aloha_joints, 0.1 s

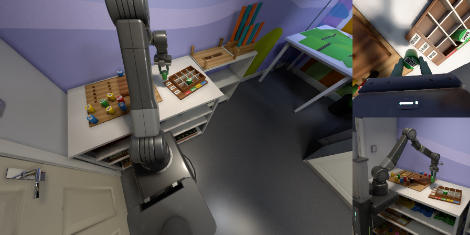R joints 21 48 71 0 61 12, 573 -269 154, 0 0 -100, -54 -84 0, 40. Torso joints 534. Base. Camera -107 -31 720, 46 -23 -86, -44 -90 0
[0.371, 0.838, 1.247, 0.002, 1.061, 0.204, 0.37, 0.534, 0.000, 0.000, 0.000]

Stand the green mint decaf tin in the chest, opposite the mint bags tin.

[0.440, 0.910, 1.103, -0.002, 1.129, 0.137, 0.28, 0.534, 0.000, 0.000, 0.000]
